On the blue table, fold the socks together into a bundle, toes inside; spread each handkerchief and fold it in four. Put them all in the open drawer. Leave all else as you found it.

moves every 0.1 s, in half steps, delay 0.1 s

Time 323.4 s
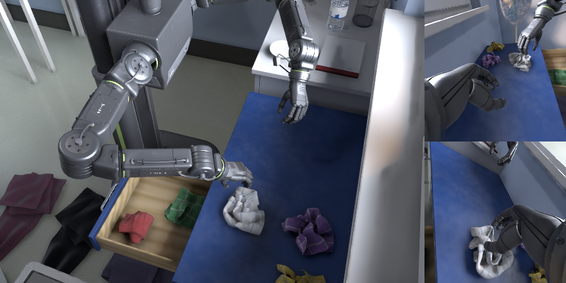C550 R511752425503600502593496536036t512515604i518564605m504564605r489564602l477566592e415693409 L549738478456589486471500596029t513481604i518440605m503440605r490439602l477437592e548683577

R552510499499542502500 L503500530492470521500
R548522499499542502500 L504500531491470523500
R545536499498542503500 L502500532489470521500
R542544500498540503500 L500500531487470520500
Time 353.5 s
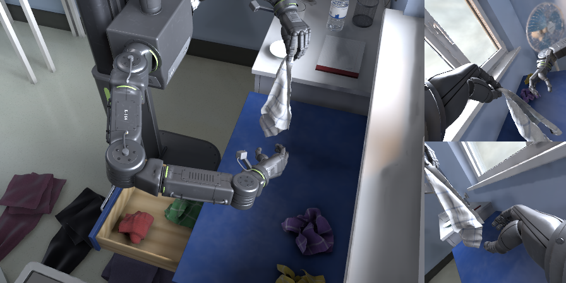C550 R533729436493541591599496509037t513515604i517564605m503564605r489565602l477567592e441700406 L549679476502589455461542582000t512463604i521458606m502462605r490462602l477460592e540661590

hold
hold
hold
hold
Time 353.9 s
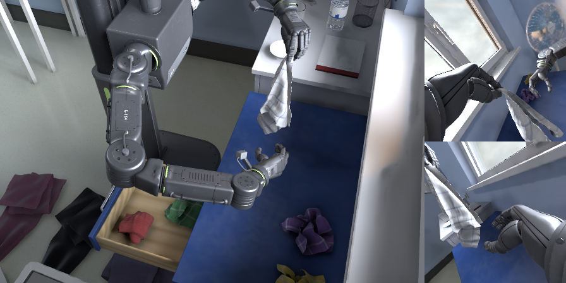C550 R533729436493541591599496509037t513515604i517564605m503564605r489565602l477567592e441700406 L549679476502589455461542582000t512463604i521458606m502462605r490462602l477460592e540661590

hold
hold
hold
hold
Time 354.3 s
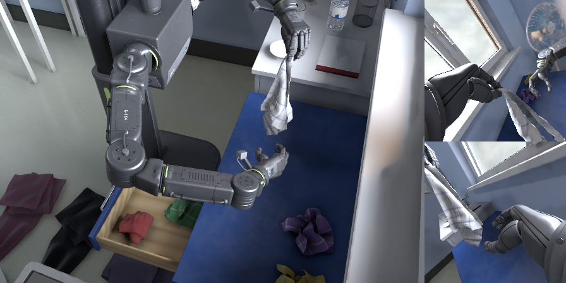C550 R533729436493541591599496509037t513515604i517564605m503564605r489565602l477567592e441700406 L549679476502589455461542582000t512463604i521458606m502462605r490462602l477460592e540661590

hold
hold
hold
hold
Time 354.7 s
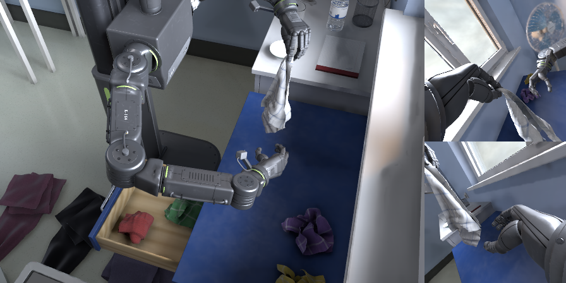C550 R533729436493541591599496509037t513515604i517564605m503564605r489565602l477567592e441700406 L549679476502589455461542582000t512463604i521458606m502462605r490462602l477460592e540661590

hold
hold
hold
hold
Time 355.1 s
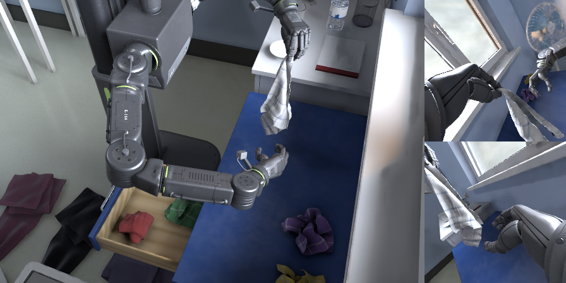C550 R533729436493541591599496509037t513515604i517564605m503564605r489565602l477567592e441700406 L549679476502589455461542582000t512463604i521458606m502462605r490462602l477460592e540661590

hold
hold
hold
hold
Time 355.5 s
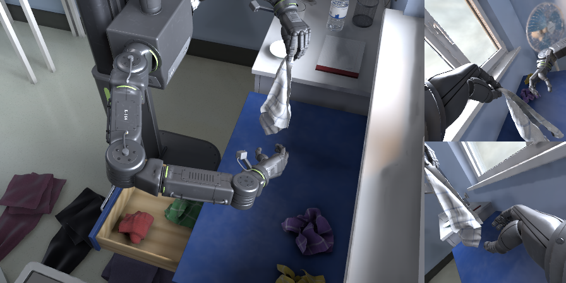C550 R533729436493541591599496509037t513515604i517564605m503564605r489565602l477567592e441700406 L549679476502589455461542582000t512463604i521458606m502462605r490462602l477460592e540661590

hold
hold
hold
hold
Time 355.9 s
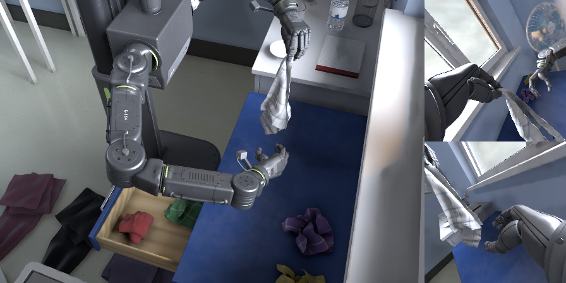C550 R533729436493541591599496509037t513515604i517564605m503564605r489565602l477567592e441700406 L549679476502589455461542582000t512463604i521458606m502462605r490462602l477460592e540661590

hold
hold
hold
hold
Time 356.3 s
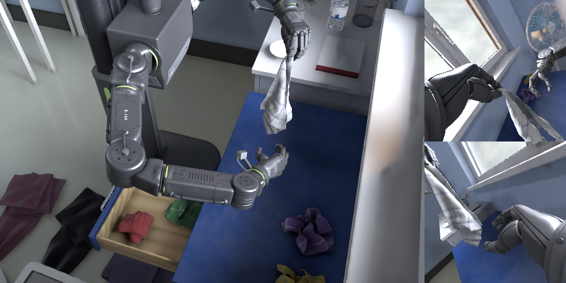C550 R533729436493541591599496509037t513515604i517564605m503564605r489565602l477567592e441700406 L549679476502589455461542582000t512463604i521458606m502462605r490462602l477460592e540661590

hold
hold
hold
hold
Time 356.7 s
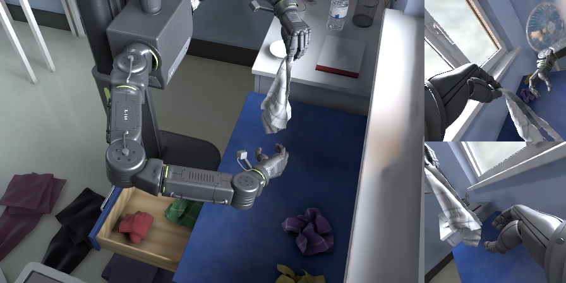C550 R533729436493541591599496509037t513515604i517564605m503564605r489565602l477567592e441700406 L549679476502589455461542582000t512463604i521458606m502462605r490462602l477460592e540661590

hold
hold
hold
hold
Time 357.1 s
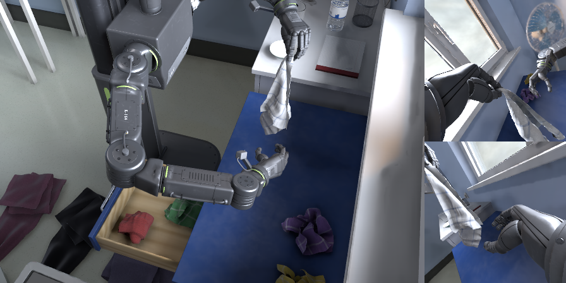C550 R533729436493541591599496509037t513515604i517564605m503564605r489565602l477567592e441700406 L549679476502589455461542582000t512463604i521458606m502462605r490462602l477460592e540661590

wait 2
R500496507500502500500t500501500r500497500l500497500 L498498503498494499500
R501494510500504500500t500506500i500497500m500498500 L499498506498488499500
R501490514499508502500t500502500i500498500r500498500l500500499 L499498509499480497500
R500486519499510502500t500504500i500498500l500499500e488504500 L498496511501474498500
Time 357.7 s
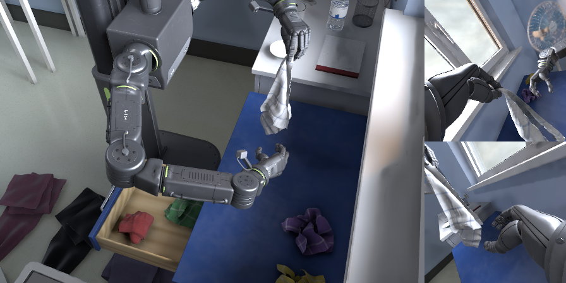C550 R534728437494541591600496509035t513516604i517564605m503564605r489563602l476564592e441700406 L549679476504589455459543581000t512463604i521458606m502462605r490462602l477460592e540660590

R502486520497512501500t500499500i500499500e484506499 L498496511502472497500
R501486522497512501500e481506500 L498498511502470497500
R502486520497512501500 L500498512502470497500
R504484521499512502500 L500498512500468496500
